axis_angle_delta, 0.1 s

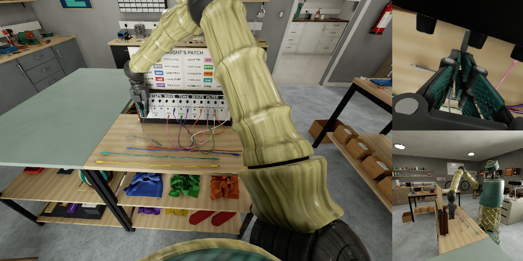R 877 -276 120, 1 -1 -100, -65 -76 0, 5. Base. Head -37 40. Camera 117 -51 622, 61 -46 -65, -60 -80 0

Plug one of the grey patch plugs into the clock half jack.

position: 1.1 -0.9 -0.1; rotation: -0.16 -0.94 0.30 0.3; gripper: 0.0
base: 0.0 0.0 0.0
